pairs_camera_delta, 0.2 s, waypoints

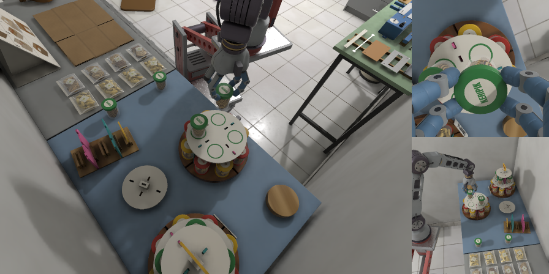R 55 -141 645, -7 50 86, 95 -24 21, 40, tips 19 -28 146, 18 29 146, -18 28 146, -18 -28 146. Base. Camera 1543, 7 -49 -87

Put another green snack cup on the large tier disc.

position x=-2 y=+9 z=+15 rotation rx=-0.1 ry=-0.5 rz=-0.4 grip=-15 thumb thumb_x=+0 thumb_y=+10 thumb_z=-3 index index_x=+0 index_y=-14 index_z=-4 middle middle_x=+0 middle_y=-15 middle_z=-4 ring ring_x=+0 ring_y=+14 ring_z=-4 | base forward=+0 left=+0 turn_left=+0.0
